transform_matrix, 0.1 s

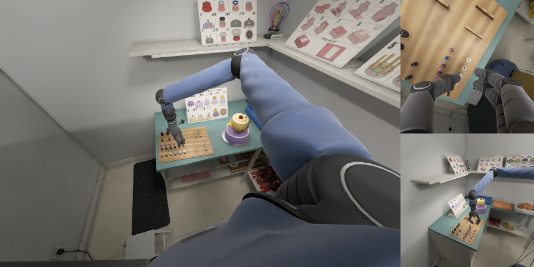R 753 -200 163, -11 -6 -99, -98 -15 11, 28, tips 0 -26 176, 15 25 178, -15 24 178. Base. Camera 129 -44 914, 60 -32 -73, -48 -88 0
matrix: 0.161 -0.981 -0.105 0.753 -0.986 -0.155 -0.063 -0.200 0.045 0.114 -0.992 0.163; gripper: 0.028; thumb: 0.000 -0.026 0.176; index: 0.015 0.025 0.178; middle: -0.015 0.024 0.178
base: 0.000 0.000 0.000

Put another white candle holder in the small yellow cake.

matrix: 0.100 -0.990 -0.103 0.764 -0.994 -0.094 -0.060 -0.149 0.050 0.108 -0.993 0.128; middle: -0.015 0.025 0.178
